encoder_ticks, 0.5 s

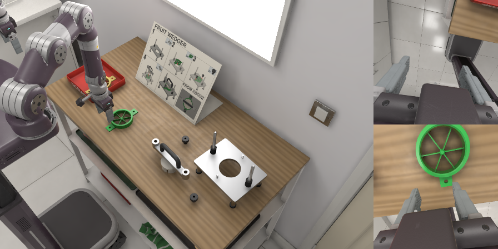R joints -24 66 8 110 -3 -5 27, 359 -56 970, 1 1 -100, 0 -100 -1, 60. L joints 50 9 39 116 0 15 -49, 239 399 1155, 0 1 -100, 0 -100 -1, 94. Torso joints 970. Base. Camera -91 -1000 2129, 44 44 -78, 71 -70 0
1777,2803,2140,3294,2013,1997,2356,60,2613,2148,2495,3371,2045,2220,1485,94,970,0,0,2048

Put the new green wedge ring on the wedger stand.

1797,2811,2141,3306,2053,1976,2297,60,2612,2144,2503,3366,2044,2221,1487,94,970,0,0,2048
